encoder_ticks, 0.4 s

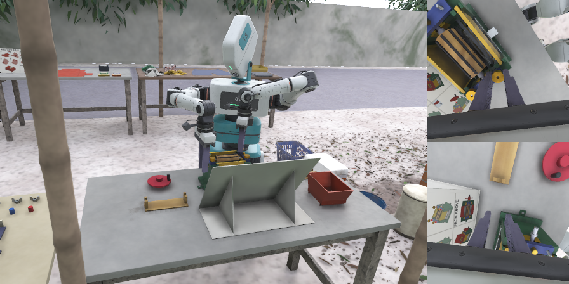R joints 100 16 -93 53 -83 95 103, 600 -139 157, 0 0 -100, -91 -42 0, 32. L joints 123 15 -110 101 120 -76 158, 393 21 172, 0 0 -100, -99 16 0, 24. Torso joints 291. Base. Camera 1764 -42 748, -93 -5 -37, -7 100 5
3180,2225,994,2649,1106,3133,3216,32,3448,2213,799,3194,3419,1187,3841,24,291,0,0,2048

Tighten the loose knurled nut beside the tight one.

3180,2225,994,2650,1106,3132,3216,31,3406,2227,847,3196,3376,1149,3510,0,291,0,0,2048
